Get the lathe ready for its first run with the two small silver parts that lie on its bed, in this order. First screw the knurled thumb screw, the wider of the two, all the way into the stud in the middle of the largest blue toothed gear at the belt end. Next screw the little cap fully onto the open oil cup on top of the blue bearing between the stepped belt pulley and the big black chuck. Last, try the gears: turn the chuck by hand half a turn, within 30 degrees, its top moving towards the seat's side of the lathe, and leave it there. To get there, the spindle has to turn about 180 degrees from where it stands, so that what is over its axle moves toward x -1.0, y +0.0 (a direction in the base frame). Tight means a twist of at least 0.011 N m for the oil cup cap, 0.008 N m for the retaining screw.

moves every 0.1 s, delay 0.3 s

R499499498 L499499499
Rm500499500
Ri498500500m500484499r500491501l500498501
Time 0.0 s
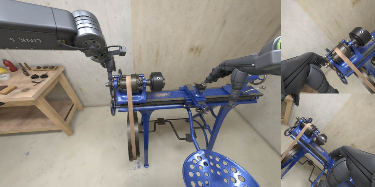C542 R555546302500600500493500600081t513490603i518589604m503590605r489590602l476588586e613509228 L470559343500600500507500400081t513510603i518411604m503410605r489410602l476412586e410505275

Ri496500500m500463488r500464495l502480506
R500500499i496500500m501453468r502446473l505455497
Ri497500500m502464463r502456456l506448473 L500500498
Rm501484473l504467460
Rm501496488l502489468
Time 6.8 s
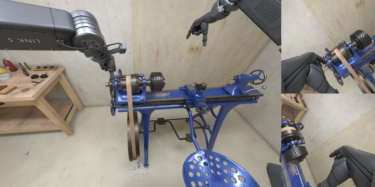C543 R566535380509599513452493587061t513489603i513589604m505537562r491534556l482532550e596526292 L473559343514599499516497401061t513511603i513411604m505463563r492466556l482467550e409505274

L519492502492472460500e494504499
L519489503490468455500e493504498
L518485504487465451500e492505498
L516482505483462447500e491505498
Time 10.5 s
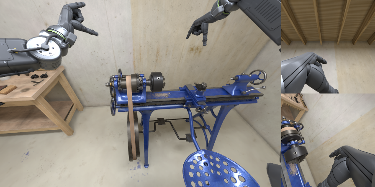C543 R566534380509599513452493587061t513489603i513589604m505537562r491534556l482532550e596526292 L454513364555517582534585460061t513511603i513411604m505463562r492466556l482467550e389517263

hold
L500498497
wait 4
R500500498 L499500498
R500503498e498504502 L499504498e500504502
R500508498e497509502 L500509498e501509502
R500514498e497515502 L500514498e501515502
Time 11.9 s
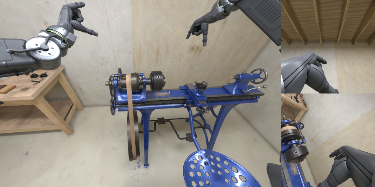C543 R566535380509599513452493587061t513489603i513589604m505537562r491534556l482532550e597527292 L454513363555517582534585460061t513511603i513411604m505463562r492466556l482467550e389517263

R500532498e500531501 L500531498e500531503
R500529498e499529502 L500529498e500530502
R500528498e498528502 L500528498e501528502
R500527498e498528502 L500527499e501528502
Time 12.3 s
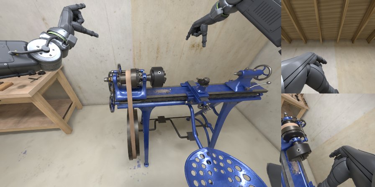C543 R566536380509599513452493587061t513489603i513589604m505537562r491534556l482532550e597527292 L454514363555517582534585460061t513511603i513411604m505463562r492466556l482467550e389517263

R500527498e498528502 L500528499e501528502
R500526498e497527502 L500526499e501528502
R500527499e497528502 L500527498e501528501
R500527499e497529502 L500527498e501529501
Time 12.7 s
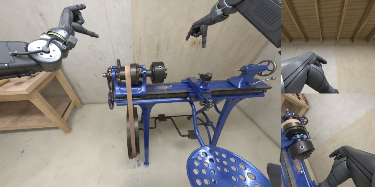C543 R566536380509599513452493587061t513489603i513589604m505537562r491534556l482532550e597527292 L454514363555517582534585460061t513511603i513411604m505463562r492466556l482467550e389517263

R500528498e498529502 L500528498e501529502
R500528498e498529502 L500528499e500529502
R500528498e498528502 L500528499e500529502
R500528499e498528502 L499528499e500529502
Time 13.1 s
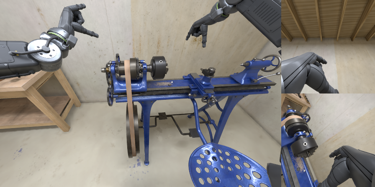C543 R566536380509599513452493587061t513489603i513589604m505537562r491534556l482532550e597527292 L454514363555517582534585460061t513511603i513411604m505463562r492466556l482467550e389517263

R500527499e498528502 L499527498e500528502
R500526498e498527502 L500526498e501527502
R500526498e498527502 L500526498e501527502
R500526498e498527502 L500526499e501527502
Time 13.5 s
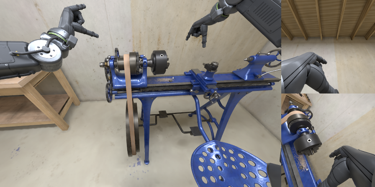C543 R566536380509599513452493587061t513489603i513589604m505537562r491534556l482532550e597527292 L454514364555517582534585460061t513511603i513411604m505463562r492466556l482467550e389518263

R500525499e497526502 L500525499e501526501
R499527499e498527502 L500527499e501527502
R499526499e498527502 L500526498e501527501
R499524498e497526502 L500524498e501526501
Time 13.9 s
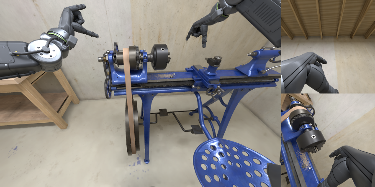C543 R566536380509599513452493587061t513489603i513589604m505537562r491534556l482532550e597527292 L454514364555517582534585460061t513511603i513411604m505463562r492466556l482467550e389518263

R500519498e495523502 L500518498e502523500
R500512498e495516502 L500512499e502516500
R500506498 L500506499
hold
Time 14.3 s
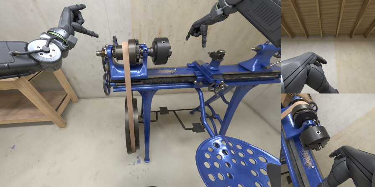C543 R566535380509599513452493587061t513489603i513589604m505537562r491534556l482532550e597527292 L454514363555517582534585460061t513511603i513411604m505463562r492466556l482467550e389517263

hold
hold
R499510503t500505501i500495501e498502502 L504509496t500495501i500505501e497508506
R497522508t500511501i500490501e499504503 L508518493t500489501i500511501e495515509
R496539515t500512501i500488501e499511506 L515532489t500488501i500511501e493526514
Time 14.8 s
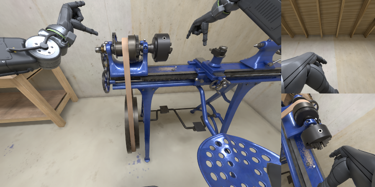C543 R566534380509599513452493587061t513489603i513589604m505537562r491534556l482532550e596526292 L454512364555517582534585460061t513511603i513411604m505463562r492466556l482467550e389516263

R495551520t500513500i500487500e497518510 L520541486t500487500i500512500e492534519
R494559523t500512500i500487500e495525514 L524548484t500488500i500513500e494541523
R493561524t500512500i500487500 L525550484t500488500i500513500e496547524
R492559524500499500500t500513500i500488500 L525551483t500494500i500505500e498548523
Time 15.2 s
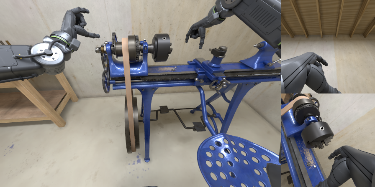C543 R565542383509599513452493587044t513501605i513577605m505537562r491534556l482532550e597529294 L457519362555517582534585460044t513499605i513422605m505463562r492466556l482467550e387523267

R491555524t500511500i500488500 L524551483t501482498i501516498m500500498r500500498l500500499
R490548523t500508500i500495500 L525551482t500498500i500503500m500501500r500500499l500501500e508539523
R488540522t500507500i500495500 L525549483t500499500r500500501e510542522
R489531518t500503500i500497500 L522542485m500500501r500500501l500500501e507541517
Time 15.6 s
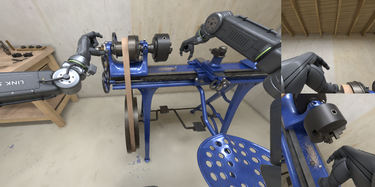C543 R563562392509599512451494587021t513515605i513562605m505537562r491534556l482532550e594538298 L465536356555517582534585460026t513487605i513435605m505463562r492466556l482467550e386538274

R491522514i500499500 L516533488e507538512
R494512508t501509497i501490497m500500499r500500499l500501499 L510520492
Rt500502500i500499500m501500500 L505510495
Rt500508498i500492498m500500499
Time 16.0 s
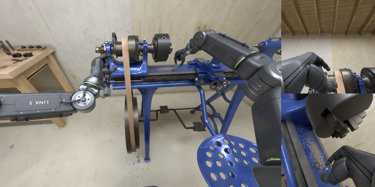C543 R560576399509599512451494587011t513522605i513556605m505537562r491534556l482532550e587543303 L473552351555517582534585460021t513484604i513438605m505464562r492466556l482468550e389551279

Rt501515495i502486495m500500497r500500498l501500498
Rt499497501i499503501m499500500r500500501l501500501
Rm500500501r500500501
Rl500500501
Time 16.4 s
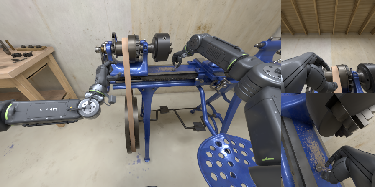C543 R559578401509599513451493587002t513529603i513550604m505537562r491534555l482533549e586544304 L475555350555517582534585460021t513484604i513438605m505463562r492466556l482467550e389554280

Rt500496501m500500501
hold
L500500500
hold
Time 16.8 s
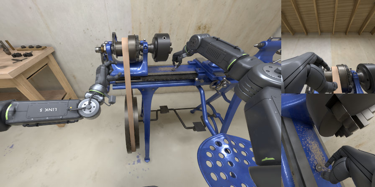C543 R559578401509599513451493587008t512525605i513554605m505537562r491534556l482533550e586544304 L475555350555517582534585460021t513484604i513438605m505463562r492466556l482467550e389554280

hold
hold
hold
R498502500
R496504502
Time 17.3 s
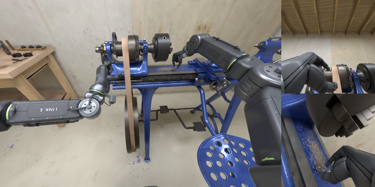C543 R559578401509599513451493587008t513524605i513554605m505537562r491534556l482533550e586544304 L475555350555517582534585460021t513484604i513438605m505463562r492466556l482467550e390554280

R494507503500501500500
R493509504 L499499499
R495510503
R497510501
R499508499
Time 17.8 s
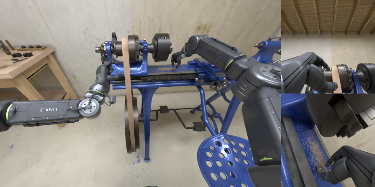C543 R557580402509599512452493587008t513524605i513554605m505537562r491534556l482533550e584545305 L475555350555517582534585460021t513484604i513438605m505463562r492466556l482467550e390554280

R500505498
R500503498
hold
hold
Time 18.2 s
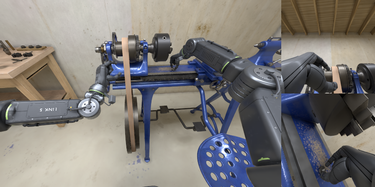C543 R556583403509599512452493587008t513524605i513554605m505537562r491534556l482533550e583546306 L475555350555517582534585460021t513484604i513438605m505463562r492466556l482467550e389554280

hold
hold
hold
R500500499
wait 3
Rt500501500i501495500
hold
Ri501494500
Ri500494500
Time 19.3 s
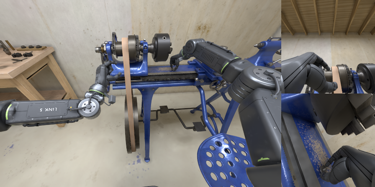C543 R556583403509599512452493587008t513524605i513554605m505537562r491534556l482533550e583546306 L475555350555517582534585460021t513484604i513438605m505463562r492466556l482467550e389554280

Ri500494500
Ri501493499
Rt501506499i501494498
Rt501510497i502491496m500500498r500500498l500500499
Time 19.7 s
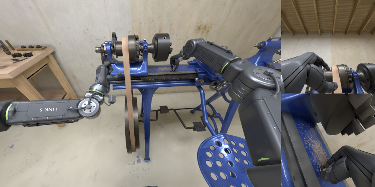C543 R556583403509599512452493587006t512524605i513549606m505537562r491534556l482533550e583546306 L475555350555517582534585460021t513484604i513438605m505463562r492466556l482467550e389554280

Rt501511497i502491496m500500497l500500498
Rt501510497i501491496r500500497
Rt501511497i501489496m500500497l501500498
Rt501512496i502488495r500500498l501500498
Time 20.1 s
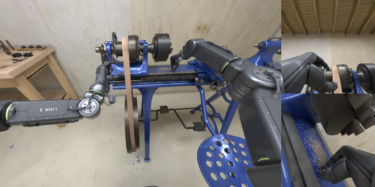C543 R556583403509599512452493587002t512527604i514545605m505537561r492534555l482533549e583546306 L475555350555517582534585460021t513484604i513438605m505463562r492466556l482467550e389554280

Rt502513496i503487495m500500497r500500498
Rt502514496i503486494r500500498l500500498
hold
R500498499t502514495m500500498r500500498l500500498
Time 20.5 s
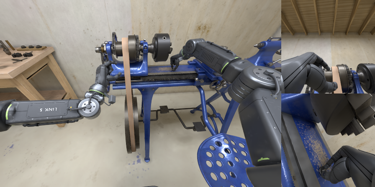C543 R556583403509599512452493587002t512527604i514546605m505537558r492534552l482533547e583546306 L475555350555517582534585460021t513484604i513438605m505463562r492466556l482467550e390554280

R501494497500500501500
R504485488499501504500
R509476476498502508500m500500498r500501498l500501499
R515469461497504512500
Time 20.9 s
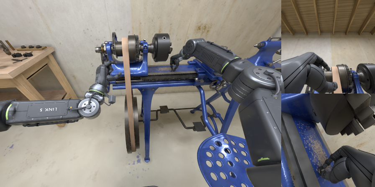C543 R556583403509599512452493587001t511527604i519545606m505537556r492533550l482533545e583546306 L475555350555517582534585460021t513484604i513438605m505463562r492466556l482467550e389554280

R517467451496505516500e550491466
R512467445494506519500
R502468444493506521500
R487470447493507522500
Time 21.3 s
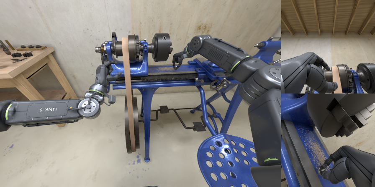C543 R559576395500599510455491589001t510528604i519545606m505537554r492534548l482534544e596543298 L475555350555517582534585460021t513484604i513438605m505463562r492466556l482467550e389554280

R475472451492507522500
R467473453492507523500
R463474455492506523500
R460475456493506523500e513498483
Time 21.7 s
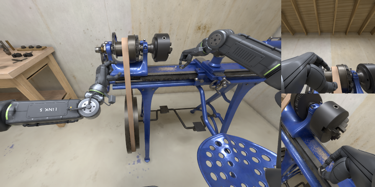C543 R558566378478597505465487593001t510528604i519545606m505537553r492534548l482534544e608543287 L475555350555517582534585460021t513484604i513438605m505463562r492466556l482467550e389554280

R457477459493506523500e510496486
R450481465493506522500
R444485472493506522500
R438490481493506521500
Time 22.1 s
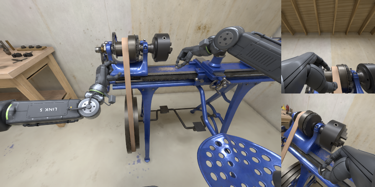C543 R545557363454589501475486596001t510528604i519545606m505537553r492534548l482534544e613542281 L475555350555517582534585460021t513484604i513438605m505463562r492466556l482467550e389554280

R435494487494506520500
R434496491494506520500
R433497492494506520500e475495526
R433497492494506520500
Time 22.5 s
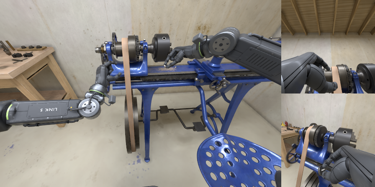C543 R526553355434575499486489598001t510528604i519545606m505537553r492534548l482534544e611541283 L475556350555517582534585460021t513484604i513438605m505463562r492466556l482467550e389554281

R435498492495505519500
R444498493496504516500
R456498494497504513500
R473499496498503509500
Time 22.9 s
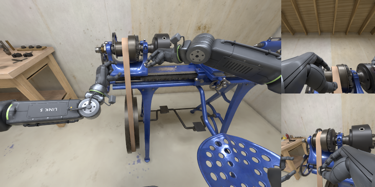C543 R504551353419559500495493600001t510528604i519545606m505537553r492534548l482534544e602540292 L475556350555517582534585460021t513484604i513438605m505463562r492466556l482467550e389554281

R487498497
R496499499
R499499499
hold
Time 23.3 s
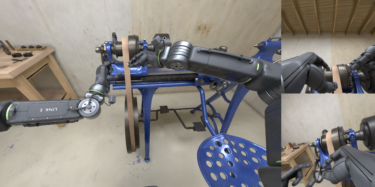C543 R490551352412547501499496600001t510528604i519545606m505537553r492534548l482534544e596543298 L475556350555517582534585460021t513484604i513438605m505463562r492466556l482467550e390554280

hold
L504498498500499501500
L508496498500499502500e503503505
L513492498500499503500e508505508
L516490498500499504500e510503510
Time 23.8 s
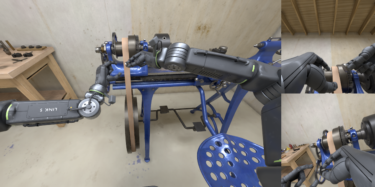C543 R489550352411546501500496600001t510528604i519545606m505537553r492534548l482534544e596543298 L475556350555517582534585460021t513484604i513438605m505463562r492466556l482467550e390554281

L518490498499499504500
L517491498499499503500
L515493498500499502500
L512495499e509503509
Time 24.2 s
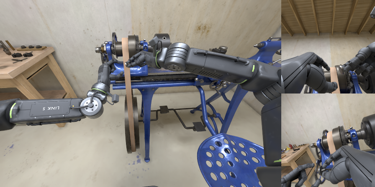C543 R489550352411546501500496600001t510528604i519545606m505537553r492534548l482534544e596543298 L479553350553519582531586460021t513484604i513438605m505463562r492466556l482467550e392555283

L509496500e506506506
L506497500e505509504
L504498499
hold
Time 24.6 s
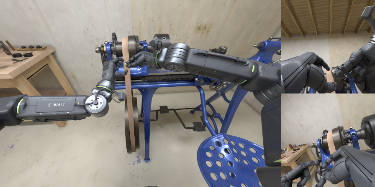C543 R489551352411546501500497600001t510528604i519545606m505537553r492534548l482534544e596543298 L484552350552520583530587460021t513484604i513438605m505463562r492466556l482467550e395555286

hold
L500499499
hold
hold
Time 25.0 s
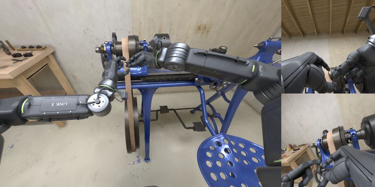C543 R489551352411546501500496600001t510528604i519545606m505537553r492534548l482534544e596543298 L485551350552520583530587460021t513484604i513438605m505463562r492466556l482467550e396556287

Lt500495500i500504500
hold
Lt500495500i500505500
Lt500496500i500505500
Lt500496500i500505500
Lt500496500i500505500
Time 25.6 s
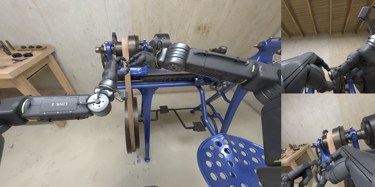C543 R489551352411546501500496600001t510528604i519545606m505537553r492534548l482534544e596543298 L485551350552520583530587460015t513480604i513442605m505463562r492466556l482467550e396556287

Lt500498499i500503499
Lt501493498i501508498m500500499r500500498l500500499
Lt501487496i501513495m500500497l501500498
Lt502486496i502514495r500500497
Lt502488497i502512496m500500497l501500498
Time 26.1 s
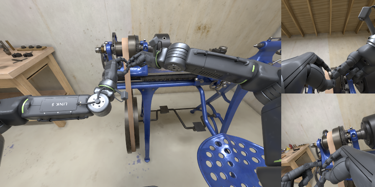C543 R489551352411546501500497600001t510527604i519545606m505537553r492534548l482534544e596543298 L485551350552520583530587460010t512477604i513445605m505463562r492466555l482467550e396556287

Lt501493499i501507499m500500497r500500498l501500498
Lr500500498
Lm500500497r500500498l500500498
Li501508498r500500498l500500498
hold
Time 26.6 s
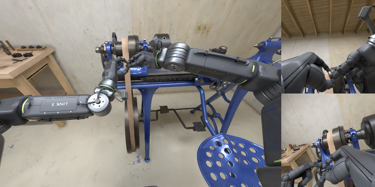C543 R489551352411546501500497600001t510527604i519544605m505537553r492534548l482534544e596543298 L485551350552520583530587460010t512476604i513446605m505463558r492466552l483467547e396556287

Rm500501499r500501499l500501499 Lm500500498r500499498l500499498
Rt504510497i497492496m500500501r500500501l500500501
Rt503501500i495502499m500500505r500499503l500500503
Rt503496501i495510500m500498507r500499507l500499504
